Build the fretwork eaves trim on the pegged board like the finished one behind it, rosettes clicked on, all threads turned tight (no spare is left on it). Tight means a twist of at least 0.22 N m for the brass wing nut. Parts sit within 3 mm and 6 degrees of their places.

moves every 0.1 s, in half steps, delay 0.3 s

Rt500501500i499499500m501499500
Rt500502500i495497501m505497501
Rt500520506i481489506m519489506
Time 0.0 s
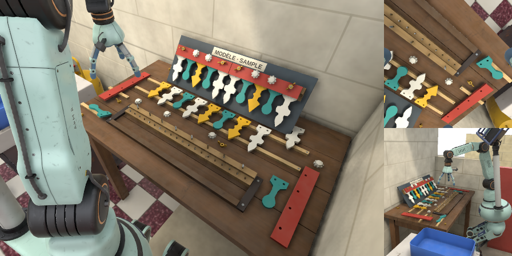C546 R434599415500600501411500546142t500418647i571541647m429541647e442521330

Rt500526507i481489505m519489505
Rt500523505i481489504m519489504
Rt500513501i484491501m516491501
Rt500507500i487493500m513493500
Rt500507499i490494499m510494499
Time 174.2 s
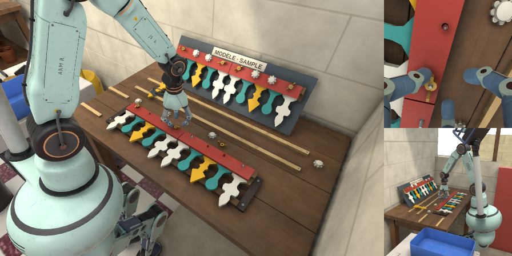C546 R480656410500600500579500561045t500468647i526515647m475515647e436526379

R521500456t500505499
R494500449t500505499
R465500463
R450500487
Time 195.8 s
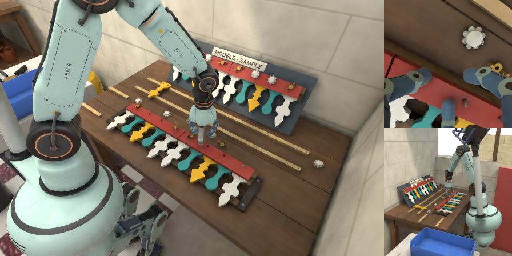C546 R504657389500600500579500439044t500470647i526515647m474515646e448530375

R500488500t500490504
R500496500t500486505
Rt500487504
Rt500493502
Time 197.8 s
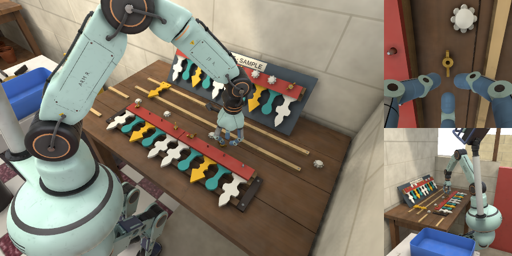C546 R528659385500600499592501539021t500481646i516509646m484509647e463540375

R500528503503496500500
R500530500
R500526500500498500500
R500516500
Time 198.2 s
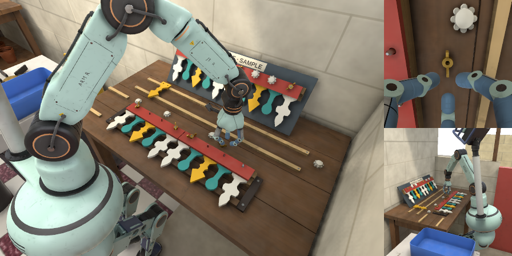C546 R528660385500600500592500540023t500480646i517510646m483510647e464540375

hold
hold
hold
Rt500505500i496497500m505497500
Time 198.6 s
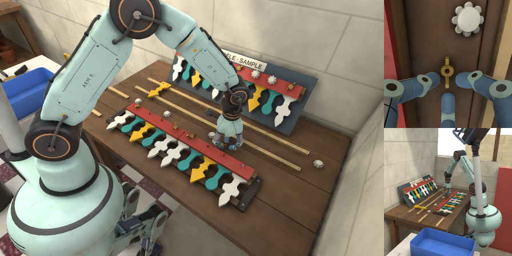C546 R528666386500600500591500541023t500480646i517510646m483510647e467543375

hold
Rt500505500i496497500m505497499
Rt500505500i496498500m505497499
Rt500505500i496498500m505497500
Rt500505500i495498500
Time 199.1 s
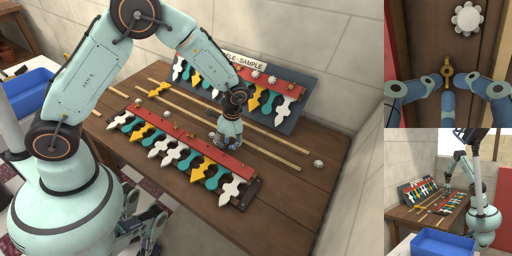C546 R528665386500600500591500541015t500484646i514508647m487508647e467543375

Rt500505500i495497500m504497500
Rt500505500i495497500m505497500
Rt500502499i497498498m503498498
Rt500505497i493495495m508496495
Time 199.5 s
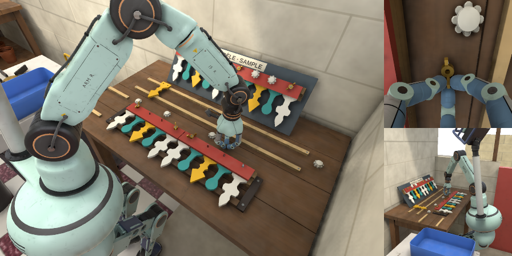C546 R528665386500600500591500541004t500490647i509506647m492505647e467543375

Rt500508495i489493492m511494492
Rt500508495
R500492500
R501476498
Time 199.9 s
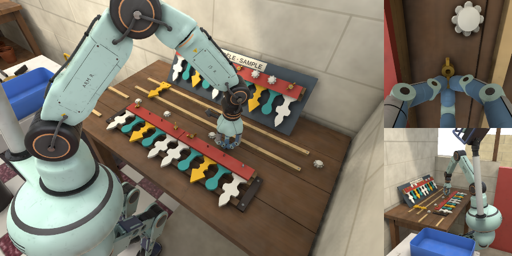C546 R528665385500600500591500541001t500491647i508505647m493504647e467543375

R508454489
R517434473m509495495
R531434453
R543454432500502500500
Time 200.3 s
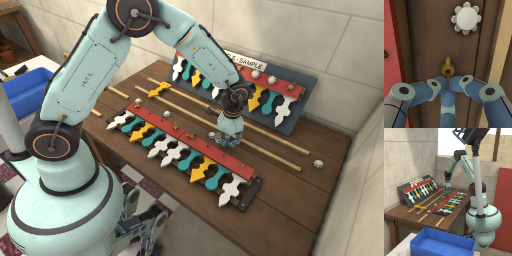C546 R528662385500600500591500541000t500491646i508505646m494503646e465542375

R552476419
R554494416500502500500
R547500426500502500500
R534500448
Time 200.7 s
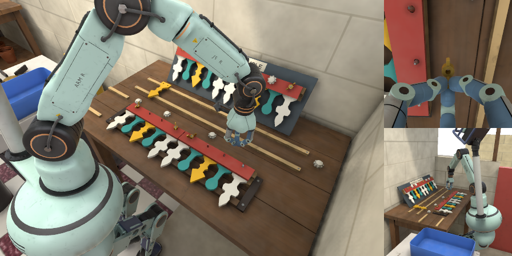C546 R535650373500600501591500540000t500491646i507505646m494503646e463539370

R518500474
R507500490498502499500i491493494
hold
hold
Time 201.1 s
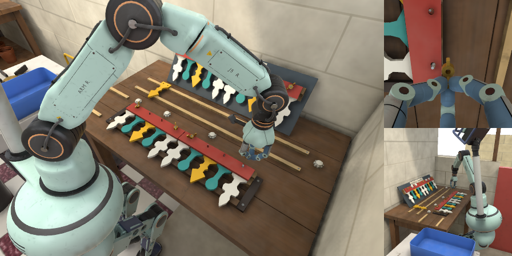C546 R544649359500600501592500540000t500491646i507505646m494503646e470543363

hold
R492504490
R485508480
R487510481
R490512486
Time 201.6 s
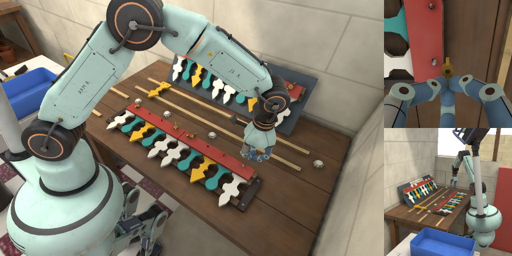C546 R545649359500600500592500539000t500491646i508504646m494503646e470543362

R496514495
R498516499
R499518502
R499516502
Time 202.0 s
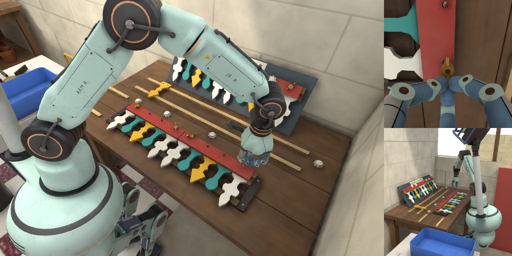C546 R542652355500600500592500539000t500491646i508504646m494503646e470542361

R500510500
hold
hold
R503502502t500504498i495496497m504498498
